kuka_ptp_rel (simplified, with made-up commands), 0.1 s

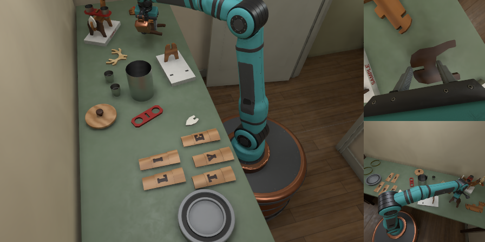R joints 57 10 92 -11 71 -116, 427 -628 79, -8 -20 -98, -89 46 -2, 60. Camera 628 664 894, -18 -60 -78, -96 29 0

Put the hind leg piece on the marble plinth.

PTP_REL {A1 -1.27, A2 -2.32, A3 1.38, A4 -1.34, A5 -2.07, A6 3.75}
GRIP(50.6)
